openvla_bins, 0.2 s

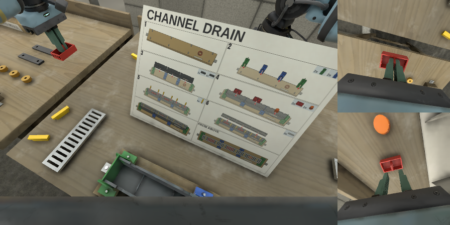R 252 -157 513, -16 44 88, -63 64 -44, 28. L -369 -226 521, 0 56 83, -40 76 -51, 5. Base. Head 0 56. Camera 415, 0 -56 -83

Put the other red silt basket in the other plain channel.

129 137 145 130 126 125 64 128 128 128 128 128 128 0 128 128 128 128 128
